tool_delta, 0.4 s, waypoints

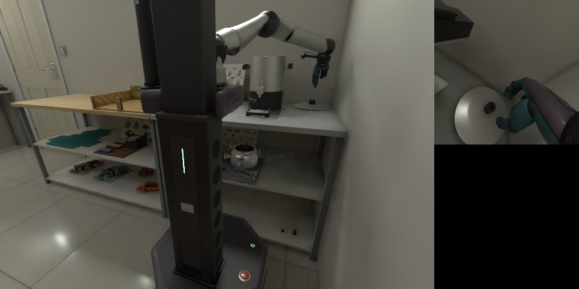R 573 115 1231, 6 99 16, 35 -17 92, 48, tips 15 15 124, 24 78 125, 6 79 125, -10 40 66, -22 39 60. Base. Camera 1044, -1 37 93, 100 2 0

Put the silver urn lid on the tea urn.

R499502501500500500501t500500500i500500500m500500500r500500500l501500499 B538501500
